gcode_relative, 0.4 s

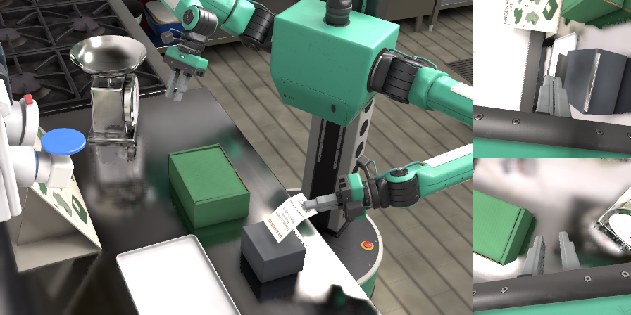R 539 -224 196, 50 -3 -86, -6 -100 0, 21. L 666 271 152, 59 -77 -26, -24 15 -96, 0. Base. Camera 1703 711 1115, -68 -42 -60, -56 83 5

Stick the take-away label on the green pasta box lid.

T2 G91 G1 X-17.0 Y-79.5 Z20.0 A-0.1 B0.0 C-0.8 S0.0
